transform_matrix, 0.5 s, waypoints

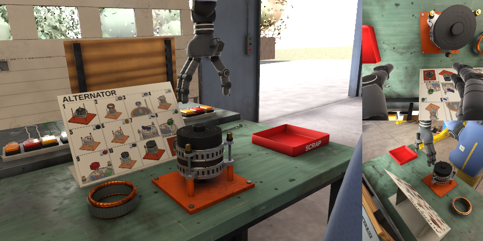R 651 14 1069, 2 0 -100, -1 100 0, 140, tips 0 -82 178, 15 81 179, -15 81 179. Base. Camera -76 459 1207, 87 -42 -26, -45 -89 -6
matrix: -1.000 -0.014 0.016 0.651 -0.014 1.000 -0.001 0.014 -0.016 -0.001 -1.000 1.069; gripper: 0.140; thumb: 0.000 -0.082 0.178; index: 0.015 0.081 0.179; middle: -0.015 0.081 0.179
base: 0.000 0.000 0.000

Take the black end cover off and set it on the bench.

matrix: -1.000 -0.030 0.004 0.536 -0.030 1.000 0.008 0.117 -0.004 0.008 -1.000 1.054; gripper: 0.145; thumb: 0.000 -0.084 0.177; index: 0.015 0.083 0.178; middle: -0.015 0.083 0.178
